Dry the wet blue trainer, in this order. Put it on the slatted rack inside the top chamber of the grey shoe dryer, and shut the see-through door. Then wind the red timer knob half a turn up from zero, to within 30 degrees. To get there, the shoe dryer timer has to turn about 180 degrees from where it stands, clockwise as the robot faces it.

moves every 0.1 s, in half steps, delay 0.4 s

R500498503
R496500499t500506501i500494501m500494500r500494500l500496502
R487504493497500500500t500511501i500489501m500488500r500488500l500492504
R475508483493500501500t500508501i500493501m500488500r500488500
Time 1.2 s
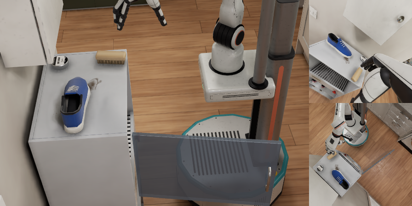C542 R476743634500600499400500495136t521485675i530648677m506649678r482650673l460647646e569723712

R462510473489502503500t500506500i500496500m500495500r500495500
R450516460486502503500t500503501r500498500l501498501
R437520450484502504500t500509501i500495500m500499500
R427524442482502504500t500501500i500501500m500499500l500502499
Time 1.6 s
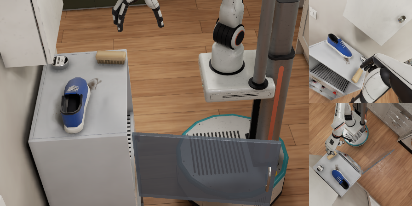C542 R473744631500600497400500495123t521494677i530639678m506639678r482639673l460640649e568723710

R422526439479502507500t500505500i500499500m500498500l500499501
R420526441476502507500t500496499m500499500
R420526441476504507500l500498501
R420526441476504507500
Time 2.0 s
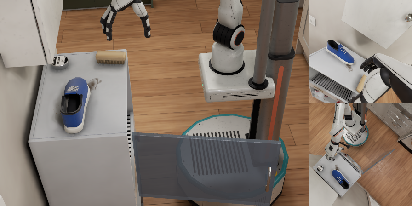C542 R460748620499599487400498496115t521500677i530636678m506637678r482637673l461639650e561724703

R422526442474502508500
R420524446474502508500
R420520452476504510500
R427514459477504508500
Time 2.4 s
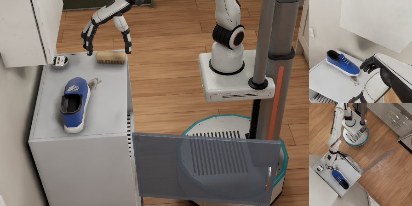C542 R442754605496596472400495498118t521497677i530636678m506636678r482637673l461637651e551727695

R440508467482502507500
R455504479484502507500
R469502488489502505500
R483496497493502504500
